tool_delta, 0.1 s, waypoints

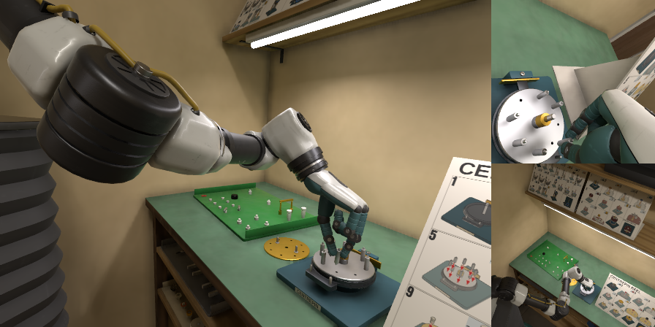R 169 230 440, -7 98 -19, 95 0 -32, 0, tips 15 38 124, 16 57 126, 7 44 65, -10 42 58, -22 42 52. Base. Camera 323, 1 19 98, 100 -4 0

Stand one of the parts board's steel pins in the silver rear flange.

R502501508500500500501t501507498i501492498m500500500r500499501l501499501 B500500499
